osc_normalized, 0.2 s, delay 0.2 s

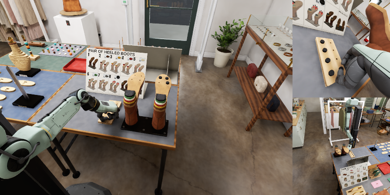R 83 464 18, 0 0 -100, 60 80 0, 9, tips 22 36 129, 23 77 131, 7 52 90, -13 49 80. Base. Camera 500 -42 714, -27 71 -65, 93 36 1

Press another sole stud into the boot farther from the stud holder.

[0.000, 0.000, 0.000, 0.000, 0.000, 0.000, 0.95, 0.000, 0.013, 0.000, 0.003, -0.015, 0.000, 0.000, 0.000, 0.000, 0.000, 0.000, 0.000, 0.000, 0.000, 0.000]
